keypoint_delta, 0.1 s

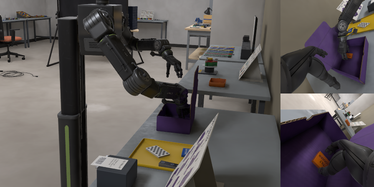R 229 606 1673, 13 99 -3, 24 0 97, 50, tips 12 8 105, 20 72 106, 5 70 105, -9 34 54, -18 33 49. L 193 410 1842, 10 98 -15, -59 18 79, 81, tips 13 11 103, 20 -89 104, 5 -89 105, -8 -34 55, -18 -33 50. Base. Camera 1458, 1 27 96, 100 -2 0

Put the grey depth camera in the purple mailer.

R477445506501499504499499495t500500500i500499500m500500500r500500501l500500500 L500500500500500499500500499t500500500i500500500m499500500r500500500l500500500 B500500500
